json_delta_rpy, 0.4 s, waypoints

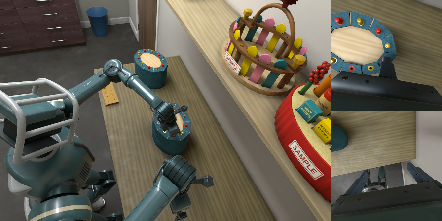R 385 -288 413, 0 0 -100, 0 -100 0, 110. L 551 45 205, 34 0 -94, 0 -100 0, 0. Base. Camera 263 -437 1080, 26 56 -79, 94 -33 7

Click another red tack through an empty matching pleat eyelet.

{"right": {"position": {"x": 0.3, "y": 0.2, "z": -0.1}}, "left": {"position": {"x": 3.6, "y": 4.1, "z": -15.7}, "rotation": {"roll": 0.0, "pitch": 0.1, "yaw": 0.0}}, "base": {"forward": 0.1, "left": -0.1, "turn_left": 0.0}}
